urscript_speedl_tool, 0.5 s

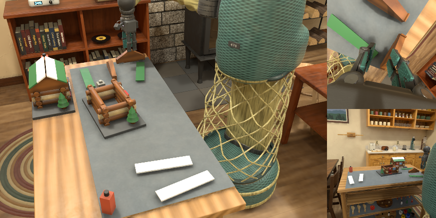R -183 729 1621, 0 100 -1, -48 0 88, 42. Base. Camera 851, 0 57 82, 100 1 0

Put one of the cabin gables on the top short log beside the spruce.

speedl(in_tool([-0.039, 0.091, 0.027, 0.00, -0.01, 0.28]), a=5)
rq_move(159)
set_base([0.000, 0.000, 0.000])
